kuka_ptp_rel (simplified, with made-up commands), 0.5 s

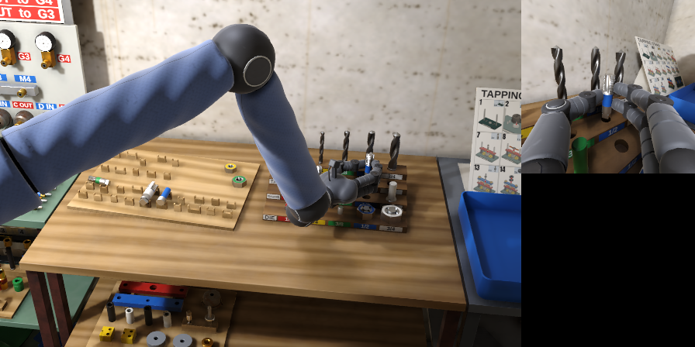R joints 26 112 -113 88 35 -65 -126, 59 -1265 105, 10 -99 1, -99 -10 0, 12, tips 0 -18 176, 15 18 178, -15 16 177. Torso joints 663. Base. Camera -827 -118 967, 64 -56 -53, -66 -76 1

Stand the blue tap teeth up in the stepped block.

PTP_REL {A1 -0.19, A2 -0.95, A3 -0.45, A4 -0.55, A5 0.15, A6 -0.51, A7 0.51}
GRIP(0.0)
